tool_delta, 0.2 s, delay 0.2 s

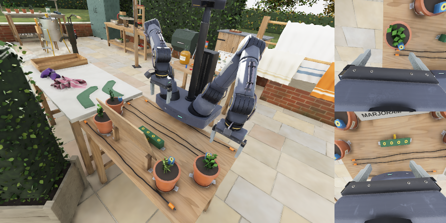R -4 421 748, 0 100 0, -74 0 67, 110. L 294 498 478, 0 100 0, -74 0 67, 110. Base. Camera 759, 5 57 82, 100 -8 0

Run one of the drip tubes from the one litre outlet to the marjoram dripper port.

R519542507499499488458 L519504500499501512460 B500500500
